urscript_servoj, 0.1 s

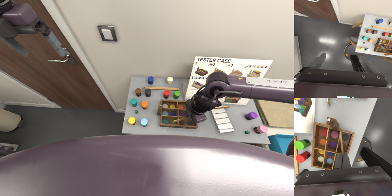R joints 83 61 -112 126 -68 -20 47, 322 -225 123, 1 0 -100, -97 -26 0, 3. L joints -10 139 22 109 -77 47 129, 422 334 472, 0 0 -100, 0 -100 0, 110. Torso joints 887. Base. Head 0 62. Camera 121 1 729, 47 0 -89, 0 -100 0
servoj([1.4414, 1.0691, -1.9575, 2.2056, -1.1897, -0.3504, 0.8188]) # right
rq_move(247) # right
servoj([-0.1700, 2.4238, 0.3895, 1.8968, -1.3433, 0.8204, 2.2476]) # left
rq_move(0) # left
set_torso([0.887])
set_base([0.000, 0.000, 0.0000])
set_head([0.0000, 1.0825])

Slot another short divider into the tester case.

servoj([1.4476, 1.0147, -1.9528, 2.1980, -1.2021, -0.3605, 0.7112]) # right
rq_move(255) # right
servoj([-0.1699, 2.4234, 0.3889, 1.8960, -1.3434, 0.8210, 2.2466]) # left
set_base([0.000, 0.000, 0.0003])
set_head([0.0015, 1.0813])
